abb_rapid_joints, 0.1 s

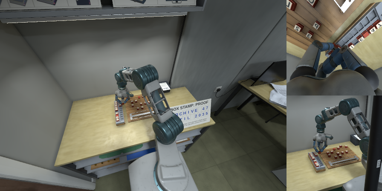R joints 11 -33 37 88 -9 52 -58, 629 173 82, 0 10 -99, 5 99 10, 13, tips 0 -16 158, -23 0 97, 0 17 158, 15 0 128. Torso joints 578. Base. Camera 18 144 752, 68 -17 -71, -24 -97 0
MoveAbsJ [10.6,-32.6,37.4,87.7,-9.0,52.3,-58.1], vmax, fine, tool0;
g_MoveTo 13.1;
Set_thumb [0.0,-15.6,157.6];
Set_index [-22.8,0.0,96.8];
Set_middle [0.0,16.6,158.4];
Set_ring [14.9,0.0,128.5];
Set_torso [578.2];
Set_base [0.0,0.0,0.0];

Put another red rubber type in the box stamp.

MoveAbsJ [9.8,-34.4,36.4,90.0,-9.9,50.4,-57.9], vmax, fine, tool0;
g_MoveTo 0.0;
Set_thumb [0.0,-10.3,155.1];
Set_index [-23.5,0.0,98.4];
Set_middle [0.0,8.9,155.3];
Set_ring [18.1,0.0,125.5];
Set_base [-0.1,0.0,0.0];
